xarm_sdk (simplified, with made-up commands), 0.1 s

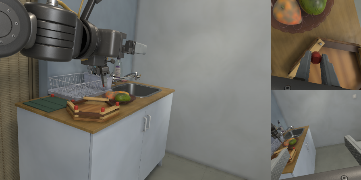R 590 -252 1287, 52 85 -9, 85 -52 0, 110. L 553 599 1003, 19 7 -98, 37 -93 0, 19. Base. Camera 568 -764 1311, 13 96 -24, 99 -11 9
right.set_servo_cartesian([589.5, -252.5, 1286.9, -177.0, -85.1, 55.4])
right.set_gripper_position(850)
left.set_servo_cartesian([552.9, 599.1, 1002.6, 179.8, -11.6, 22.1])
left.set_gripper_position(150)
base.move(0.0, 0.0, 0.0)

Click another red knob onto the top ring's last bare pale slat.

right.set_servo_cartesian([588.6, -252.0, 1287.3, -177.4, -85.1, 55.9])
left.set_servo_cartesian([573.1, 593.7, 973.7, 179.8, -11.9, 22.0])
left.set_gripper_position(3)
base.move(0.0, 0.1, 0.0)
